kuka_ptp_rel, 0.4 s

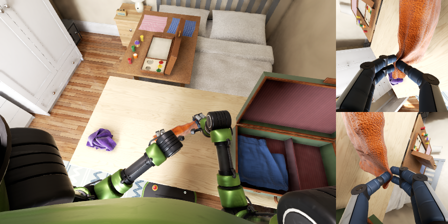R joints -14 -11 118 1 -102 -16, 470 -89 268, 61 36 -71, 61 36 71, 0, tips 0 -11 144, 12 5 146, -12 4 146. L joints -47 -17 123 -7 -104 75, 362 86 271, 64 37 -68, -59 -34 -73, 0, tips 0 17 142, 12 1 145, -12 1 145. Torso joints 845. Base. Head 8 62. Camera 96 9 1032, 46 7 -88, 14 -99 0

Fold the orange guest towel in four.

R: PTP_REL {A1 0.09, A2 -5.97, A3 4.84, A4 -0.50, A5 0.13, A6 1.06}
L: PTP_REL {A1 -7.00, A2 -2.38, A3 2.23, A4 2.69, A5 -0.77, A6 6.18}
